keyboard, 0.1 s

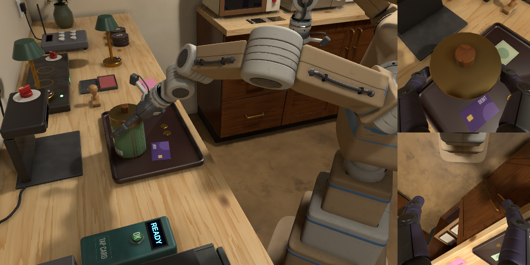R 283 450 918, 0 100 0, -44 0 -90, 126, tips 0 -74 146, 0 74 147. L -198 511 761, -66 69 30, 41 -1 91, 105, tips 0 61 146, 0 -60 147. Camera 622, 0 58 81, 100 0 0

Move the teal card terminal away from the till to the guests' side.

L> d3 r8 s2 z4
